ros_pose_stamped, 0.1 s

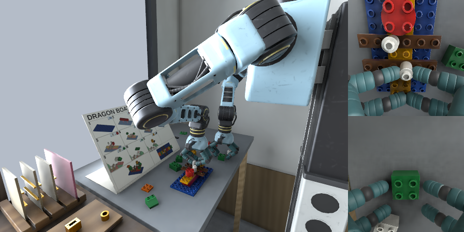R 236 -141 3, 0 0 -100, 100 8 0, 41, tips 19 -28 113, 19 28 113, -19 28 113, -19 -28 113. L 289 44 34, 0 0 -100, 100 2 0, 10, tips 19 13 108, 19 -13 107, -19 -6 106, -19 7 106. Base. Camera 11 646 421, 52 -81 -26, -84 -54 0
right_pose: {position: {x: 0.2359, y: -0.1411, z: 0.0026}, orientation: {x: 0.679, y: 0.734, z: 0.002, w: 0.002}}
right_gripper: {position: 0.0406}
right_thumb: {thumb_x: 0.0186, thumb_y: -0.0285, thumb_z: 0.1128}
right_index: {index_x: 0.0186, index_y: 0.0283, index_z: 0.1128}
right_middle: {middle_x: -0.0186, middle_y: 0.0284, middle_z: 0.1126}
right_ring: {ring_x: -0.0186, ring_y: -0.0283, ring_z: 0.1126}
left_pose: {position: {x: 0.2894, y: 0.0443, z: 0.0344}, orientation: {x: -0.699, y: -0.715, z: -0.002, w: 0.001}}
left_gripper: {position: 0.0096}
left_thumb: {thumb_x: 0.0186, thumb_y: 0.0128, thumb_z: 0.1075}
left_index: {index_x: 0.0186, index_y: -0.0130, index_z: 0.1074}
left_middle: {middle_x: -0.0186, middle_y: -0.0062, middle_z: 0.1056}
left_ring: {ring_x: -0.0186, ring_y: 0.0066, ring_z: 0.1057}
base: {forward: 0.0000, left: 0.0000, turn_left: 0.000}

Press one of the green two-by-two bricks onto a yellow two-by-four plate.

right_pose: {position: {x: 0.2356, y: -0.1413, z: -0.0008}, orientation: {x: 0.679, y: 0.734, z: 0.002, w: 0.001}}
right_gripper: {position: 0.0408}
right_thumb: {thumb_x: 0.0186, thumb_y: -0.0281, thumb_z: 0.1130}
right_index: {index_x: 0.0186, index_y: 0.0282, index_z: 0.1133}
right_middle: {middle_x: -0.0186, middle_y: 0.0288, middle_z: 0.1131}
right_ring: {ring_x: -0.0186, ring_y: -0.0287, ring_z: 0.1131}
left_pose: {position: {x: 0.2891, y: 0.0441, z: 0.0316}, orientation: {x: -0.699, y: -0.715, z: -0.001, w: 0.002}}
left_gripper: {position: 0.0000}
left_thumb: {thumb_x: 0.0185, thumb_y: 0.0080, thumb_z: 0.1052}
left_index: {index_x: 0.0186, index_y: -0.0030, index_z: 0.1026}
left_middle: {middle_x: -0.0186, middle_y: -0.0037, middle_z: 0.1031}
left_ring: {ring_x: -0.0186, ring_y: 0.0031, ring_z: 0.1031}
base: {forward: -0.0001, left: 0.0000, turn_left: 0.000}
